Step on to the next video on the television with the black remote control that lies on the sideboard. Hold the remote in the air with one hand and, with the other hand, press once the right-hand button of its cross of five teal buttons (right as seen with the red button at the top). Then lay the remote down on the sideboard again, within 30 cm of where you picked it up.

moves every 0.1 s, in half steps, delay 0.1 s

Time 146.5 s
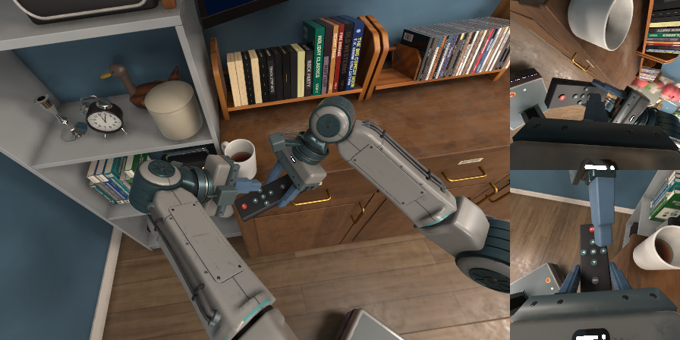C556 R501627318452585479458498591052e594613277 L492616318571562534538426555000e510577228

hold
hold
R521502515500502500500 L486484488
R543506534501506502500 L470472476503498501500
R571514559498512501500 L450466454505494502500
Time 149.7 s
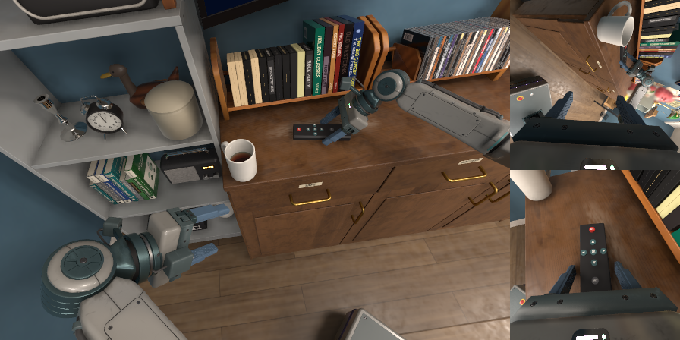C556 R541644379438579505508499600081e638603310 L475610291562561549535422552082e507596206

hold
hold
R501484497
R500466496
R503436492
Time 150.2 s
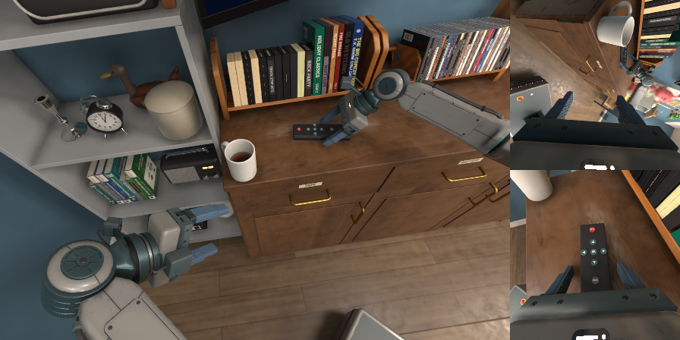C556 R541643379438578505508500600082e638603310 L475610291562561549535422552082e507596206

R505406487
R508386477
R510380467
R513390458
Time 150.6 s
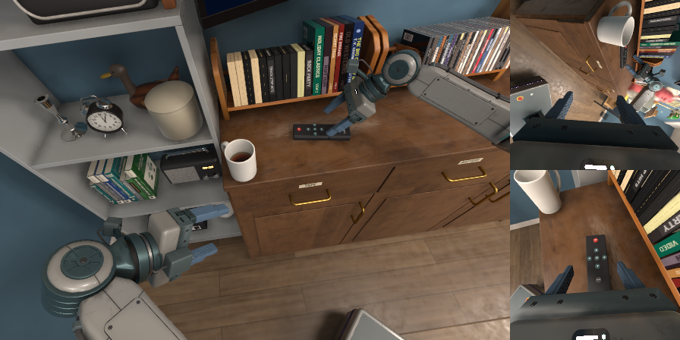C556 R542629377438579505508500600082e642600313 L474610291562561549535422552082e507596206

R514404455
R513426458
R510444463
R507464475
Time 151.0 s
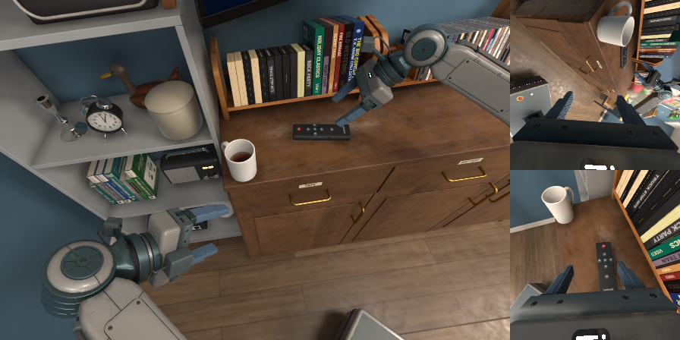C556 R544614371438579505508499600082e648596316 L475610291562561549535422552082e507596206

hold
hold
hold
hold
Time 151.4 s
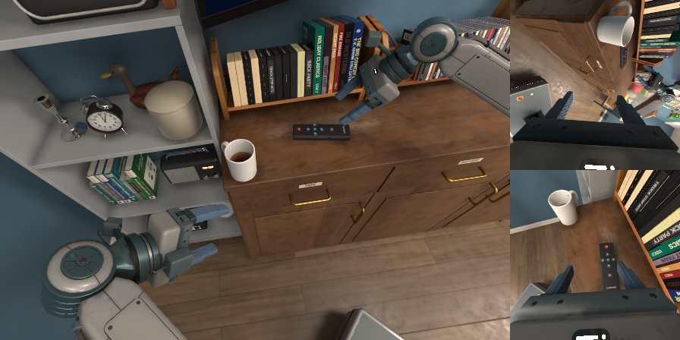C556 R545611368438579505508500600082e650595317 L475610291562561549535422552082e507596206

hold
hold
hold
hold
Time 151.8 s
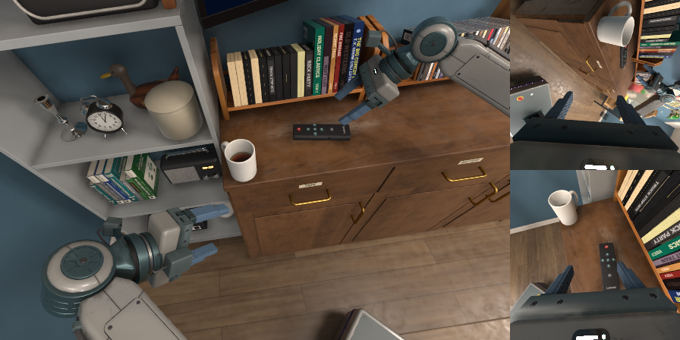C556 R545611369438578505508500600082e650595317 L475610291562561549535422552082e507596206

hold
hold
hold
hold
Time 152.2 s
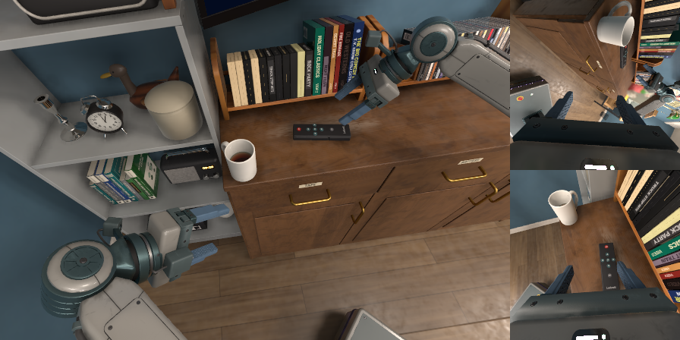C556 R545611369438578505508500600082e650595317 L475610291562561549535422552082e507596206

done
